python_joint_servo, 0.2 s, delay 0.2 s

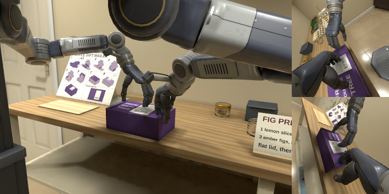R joints 69 73 -111 124 44 -38 27, 403 -110 93, 14 12 -98, 71 68 19, 46, tips 14 16 124, 21 77 125, 4 76 125, -12 78 122, -27 80 110. L joints 31 72 -82 88 91 -72 -32, 446 25 116, -8 10 -99, -7 99 10, 74, tips 15 -3 124, 21 -90 125, 4 -95 126, -12 -91 122, -28 -92 108. Torso joints 634. Base. Camera -258 -387 329, 86 45 -23, 46 -89 2
right.servo_j([1.207, 1.280, -1.942, 2.156, 0.770, -0.657, 0.465])
right.gripper.move(0.046)
right.move_thumb(0.014, 0.016, 0.124)
right.move_index(0.021, 0.077, 0.125)
right.move_middle(0.004, 0.076, 0.125)
right.move_ring(-0.012, 0.078, 0.122)
right.move_little(-0.027, 0.080, 0.110)
left.servo_j([0.539, 1.260, -1.436, 1.538, 1.592, -1.254, -0.552])
left.gripper.move(0.074)
left.move_thumb(0.015, -0.003, 0.124)
left.move_index(0.021, -0.090, 0.125)
left.move_middle(0.004, -0.095, 0.126)
left.move_ring(-0.012, -0.091, 0.122)
left.move_little(-0.028, -0.092, 0.108)
torso.move(0.634)
base.move(0.000, 0.000, 0.000)

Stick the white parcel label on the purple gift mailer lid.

right.servo_j([1.178, 1.281, -1.957, 2.119, 0.797, -0.671, 0.462])
right.gripper.move(0.051)
right.move_thumb(0.015, 0.015, 0.124)
right.move_index(0.021, 0.078, 0.125)
right.move_middle(0.004, 0.085, 0.130)
right.move_little(-0.027, 0.079, 0.110)
left.servo_j([0.557, 1.252, -1.442, 1.583, 1.579, -1.255, -0.523])
left.gripper.move(0.073)
left.move_middle(0.004, -0.091, 0.125)
torso.move(0.633)
